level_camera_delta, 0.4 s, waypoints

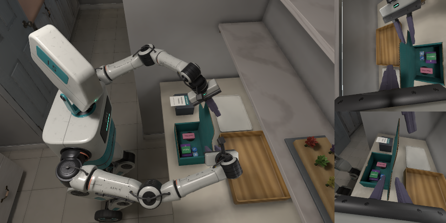R 215 902 458, -6 75 66, 100 0 9, 34. L 236 781 576, 54 83 -14, -83 51 -20, 0. Base. Camera 1089, 1 80 60, 100 -1 0

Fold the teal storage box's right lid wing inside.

R498530526500500500500 L500519499500500500500 B500500500
